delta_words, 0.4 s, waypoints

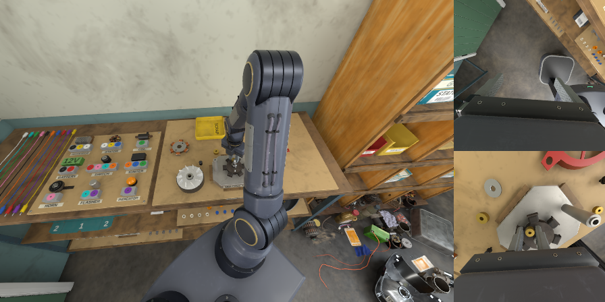R 34 651 461, 0 100 0, 81 0 -58, 25. L -564 412 -114, 0 100 0, 73 0 68, 110. Base. Head -43 52. Camera 739, 0 79 61, 100 0 0

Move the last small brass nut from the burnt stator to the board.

R right 0 tipaway 0 close 25 L right 0 tipaway 0 B500500500
